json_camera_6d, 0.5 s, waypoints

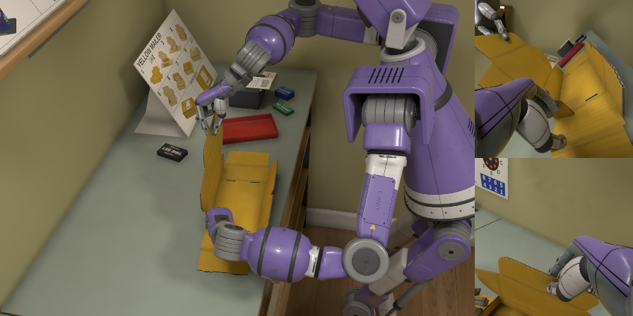R -72 -71 1489, -3 92 38, -99 -9 14, 0, tips 13 37 124, 22 49 125, 2 49 125, -10 43 56. L -48 199 1480, -19 52 83, 10 85 -51, 38, tips 15 -20 124, 24 -72 125, 6 -73 125, -10 -40 66. Base. Camera 1921, -4 -79 -61
{"right": {"position": [-0.072, -0.071, 1.489], "rotation": [-0.167, 0.374, -0.912, -0.986, -0.088, 0.145], "gripper": 0.000, "thumb": [0.013, 0.037, 0.124], "index": [0.022, 0.049, 0.125], "middle": [0.002, 0.049, 0.125], "ring": [-0.010, 0.043, 0.056]}, "left": {"position": [-0.048, 0.199, 1.480], "rotation": [0.976, 0.016, 0.218, 0.100, 0.854, -0.510], "gripper": 0.038, "thumb": [0.015, -0.020, 0.124], "index": [0.024, -0.072, 0.125], "middle": [0.006, -0.073, 0.125], "ring": [-0.010, -0.040, 0.066]}, "base": [0.000, 0.000, 0.000]}

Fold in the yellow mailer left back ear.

{"right": {"position": [-0.072, -0.068, 1.493], "rotation": [-0.174, 0.378, -0.909, -0.985, -0.072, 0.159], "gripper": 0.001, "thumb": [0.016, 0.061, 0.114], "index": [0.021, 0.039, 0.120], "middle": [0.005, 0.038, 0.118], "ring": [-0.010, 0.043, 0.056]}, "left": {"position": [-0.042, 0.159, 1.527], "rotation": [0.930, 0.276, 0.241, -0.021, 0.697, -0.716], "gripper": 0.038, "thumb": [0.015, -0.019, 0.124], "index": [0.023, -0.073, 0.125], "middle": [0.006, -0.074, 0.126], "ring": [-0.010, -0.040, 0.066]}, "base": [0.000, 0.000, 0.000]}
